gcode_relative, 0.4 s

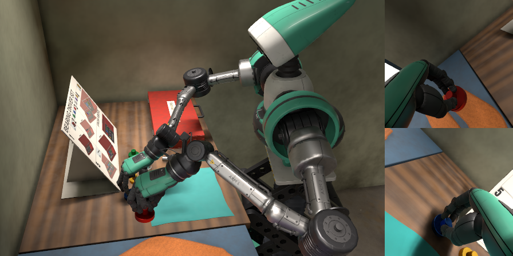R 538 130 30, 15 8 -99, 89 43 17, 9, tips 14 35 124, 23 58 125, 5 60 125, -10 43 56, -22 42 51. L 458 345 166, 17 3 -99, -97 -17 -17, 9, tips 14 -34 124, 23 -56 125, 5 -59 125, -10 -43 56, -22 -42 51. Base. Camera 337 1019 810, 1 -86 -51, -100 -2 3

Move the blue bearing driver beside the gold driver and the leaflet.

T1 G91 G1 X-0.2 Y-0.8 Z0.9 A0.0 B0.0 C0.0 S8.2
T1 M100 (thumb) -0.3 -16.6 5.9
T1 M100 (index) 1.7 8.0 3.4
T1 M100 (middle) 0.0 9.1 4.0
T2 G91 G1 X0.0 Y0.0 Z0.0 A0.0 B0.0 C0.0 S0.0
T2 M100 (index) -0.4 1.1 -0.9
